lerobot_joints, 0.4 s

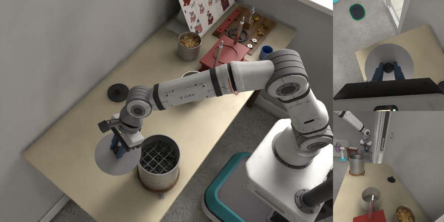R joints -44 30 83 -161 -47 -43, 506 504 1013, 10 43 -90, 97 -23 0, 27. Torso joints 423. Camera 170 702 1879, 31 -41 -86, -76 -65 4
{"j1.pos": -44.0, "j2.pos": 29.8, "j3.pos": 82.8, "j4.pos": -161.0, "j5.pos": -46.7, "j6.pos": -43.0, "grip.pos": 24, "t1.pos": 422.9}

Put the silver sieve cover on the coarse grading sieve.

{"j1.pos": -44.2, "j2.pos": 16.0, "j3.pos": 103.6, "j4.pos": -160.7, "j5.pos": -38.7, "j6.pos": -40.2, "grip.pos": 0, "t1.pos": 422.9}
